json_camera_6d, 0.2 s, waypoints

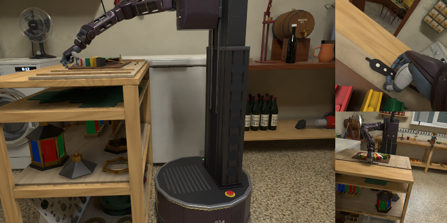R -498 -226 1245, 3 99 10, -100 4 -6, 12, tips 14 21 90, 14 55 91, 5 37 59, -8 34 52, -18 33 47. Base. Camera 944, -2 -96 -27
{"arm": {"position": [-0.498, -0.226, 1.245], "rotation": [0.067, 0.093, -0.993, -0.997, 0.038, -0.064], "gripper": 0.012, "thumb": [0.014, 0.021, 0.090], "index": [0.014, 0.055, 0.091], "middle": [0.005, 0.037, 0.059], "ring": [-0.008, 0.034, 0.052], "little": [-0.018, 0.033, 0.047]}, "base": [0.000, 0.000, 0.000]}

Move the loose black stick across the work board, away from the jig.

{"arm": {"position": [-0.500, -0.238, 1.242], "rotation": [0.066, 0.092, -0.993, -0.997, 0.037, -0.063], "gripper": 0.011, "thumb": [0.014, 0.022, 0.090], "index": [0.015, 0.054, 0.091], "middle": [0.005, 0.037, 0.059], "ring": [-0.008, 0.034, 0.052], "little": [-0.017, 0.033, 0.047]}, "base": [0.000, 0.000, 0.000]}
